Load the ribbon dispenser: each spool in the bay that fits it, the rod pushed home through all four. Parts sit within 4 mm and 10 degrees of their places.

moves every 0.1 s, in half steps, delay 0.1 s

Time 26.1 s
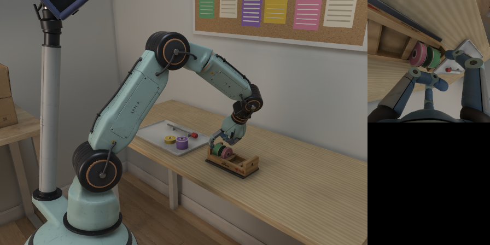C522 R535637531474590536432456559063t500528602i540523647m461523647e489537474

R427484560474492452500
R429490562472492453500
R429494562474492455500
R429496562472490456500
R429498562472492456500
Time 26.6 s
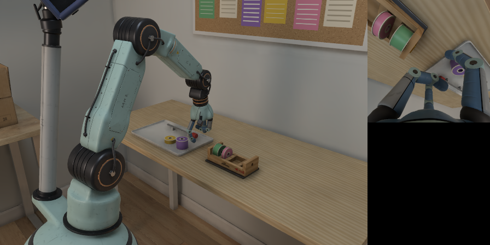C522 R515634548517598509419509557063t500528602i540523647m461523647e467527479

R431502562471492455500
R431504562469492456500
R430504561468494457500
R430506561468494457500
R432508560468494457500
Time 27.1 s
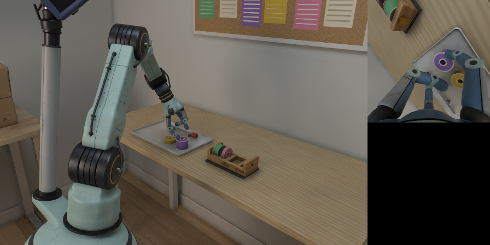C522 R497634564555582486428555542063t500528602i539523647m461523647e457537499

R432512560466494458500
R437514553468496461500
R448516544472498466500
R462514533477498474500
R476512522486498483500
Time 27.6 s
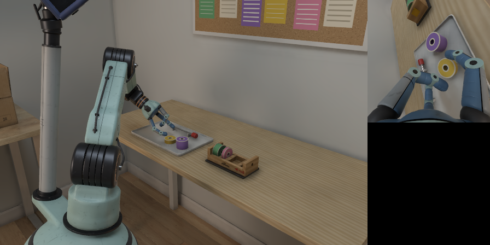C522 R483636576577556471449583523063t500528602i539523647m461523647e446554519

R490506507493500493500
hold
R502500499
hold
R503502500
R504508499499500498500
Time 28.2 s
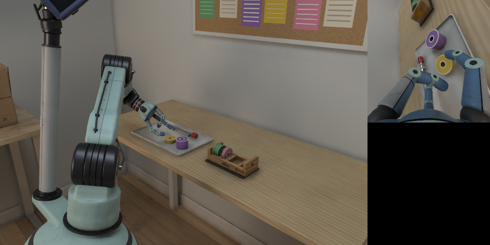C522 R481637578580551468453586519063t500528602i539523647m461523647e442561524

R506516498
R508526497
R509534496
R506536498
R503532498
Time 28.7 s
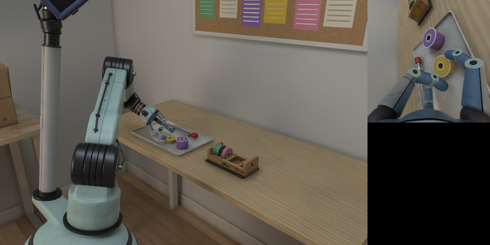C522 R483643577580550468453587518063t500528603i539523647m461523647e443565526

R502524499
R500516500
R500508500
hold
hold
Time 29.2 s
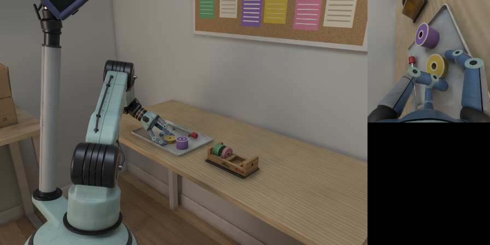C522 R483648577580550468453587518063t500528602i539523647m461523647e443567527

R500500500
Ri491495500m508495500
Ri486492500m514492500
Ri486492500m514492500
Ri486492499m514492499
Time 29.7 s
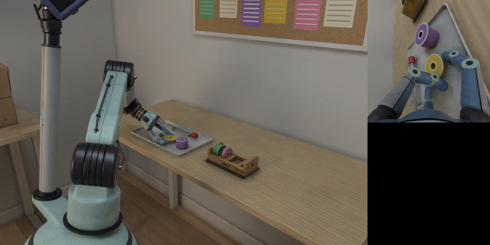C522 R483648577580550468453587518053t500528602i533517648m467517648e443567527

Ri484494497m516494497
Ri484496497m516496497
Ri484498497m516498497
hold
hold
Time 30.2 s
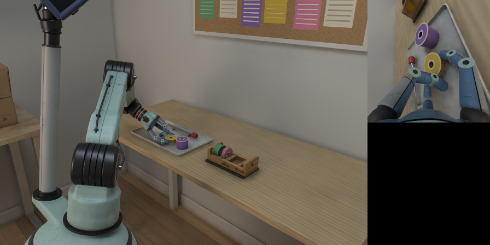C522 R483648577580550468453587518050t500528602i533514649m468514649e443567527

hold
R502488499502502499500
R505472497504504499500
R514452488515510497500
R524434478528520495500
R538426467545532491500
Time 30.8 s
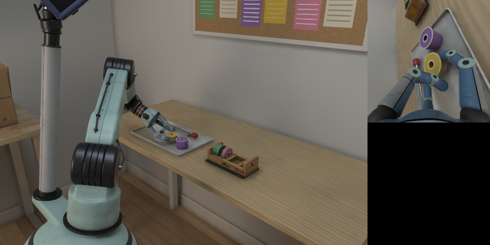C522 R485641575580551468456585528050t500528602i533514649m468514649e445559522

R551428455558544489500
R559440449564552487500
R563454447569556486500
R564466445567560485500
R565472443566562486500
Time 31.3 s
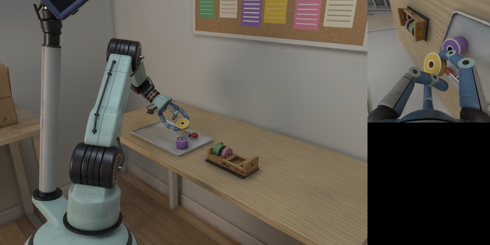C522 R498626564572561467485561578050t500528602i533514649m468514649e453545510

R565478443563564485500
R563484444560564485500
R563488447560568485500
R563490447557570484500
R563492444556570486500
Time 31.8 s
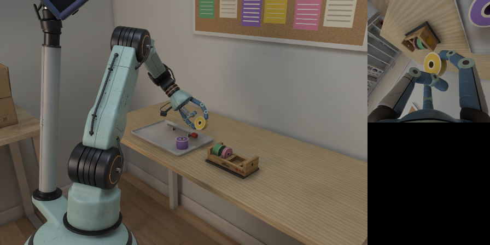C522 R516621548559573466550500587050t500528602i533514649m468514649e463534493

R565496443555572484500
R563500444550574485500
R564502445547576484500
R564504445546578485500
R563508444545578484500
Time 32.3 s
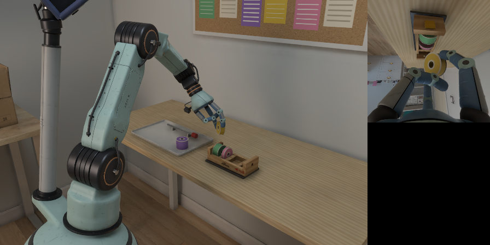C522 R532621534548581466586463534050t500528603i533514649m468514649e468531486

R563514444540578484500
R562522445537578486500
R556528451532572487500
R547530460525560487500
R532526473518542490500
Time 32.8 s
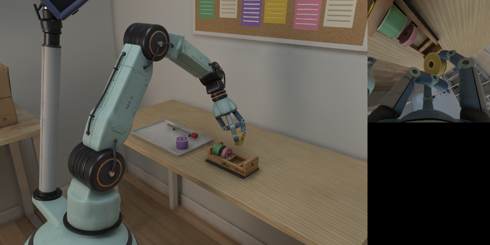C522 R548626520535588467576453455050t500528602i533514649m468514649e475532482

R519520485511524495500
R507510493503510498500
hold
hold
hold
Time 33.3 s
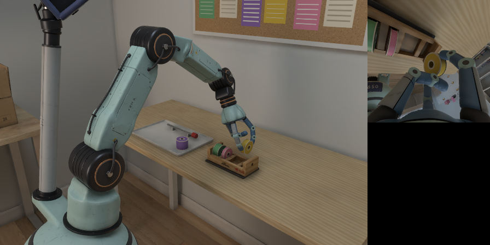C522 R553630515531589467562455436050t500528602i533514649m468514649e479534482

hold
hold
hold
R499506496
R500514493500502500500
R501524492
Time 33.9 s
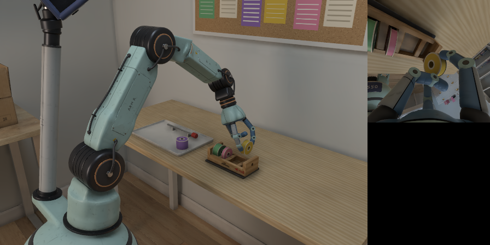C522 R553632515531589467562455436050t500528602i533514649m468514649e479534482

R501532492497502500500
R501536494
R500536497
R500536497
R502532499
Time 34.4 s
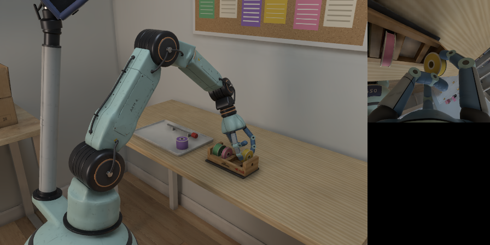C522 R553641513531589466561454436050t500528602i533514649m468514649e482537484

R500524500
R500516500
R500508500
hold
hold
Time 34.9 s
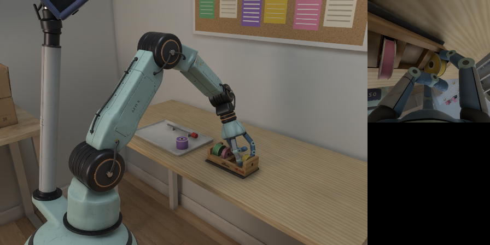C522 R553645513531589466561454436050t500528603i533514649m468514649e483539486

hold
Ri511506500m489506500
Ri515509499m485509499
Ri516509499m484509499
Ri505504499m495504499
Ri496501499m504501499
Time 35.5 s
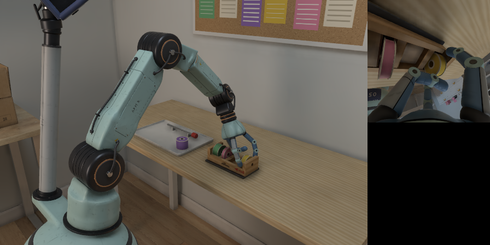C522 R553645513531589466561454436072t500528602i547522648m454522648e483539485

Ri493499499m507499499
Ri494499499
Ri494500499m506500499
Ri492500498m507500498
Ri490500497m509500497
Ri488500497m511500497
Ri485500497m514500497
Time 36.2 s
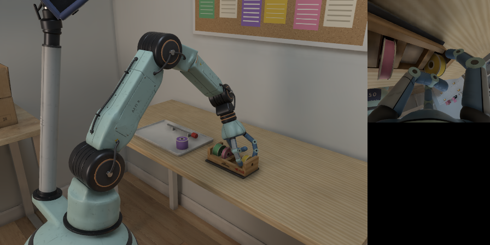C522 R553645513531589466561454436066t500528602i542522646m458522646e483539485

Ri483500498m516500498
Ri480500499m519500499
hold
R497496500
R499498498500500500500
hold
